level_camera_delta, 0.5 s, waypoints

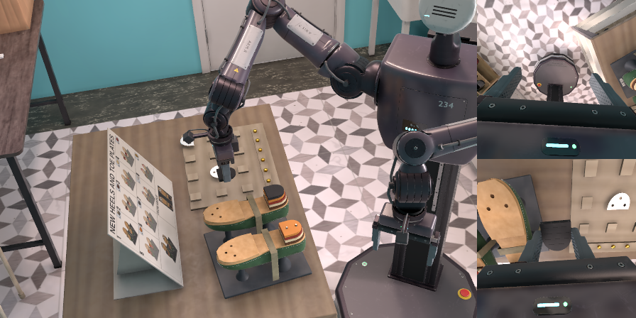R -138 1237 1308, 0 100 0, -21 0 98, 46. L 276 1133 905, 0 100 0, -90 0 43, 110. Base. Camera 2241, -5 67 74, 100 8 0

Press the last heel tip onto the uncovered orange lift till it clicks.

R615474406499495500488 L500500500500500500500 B500500500
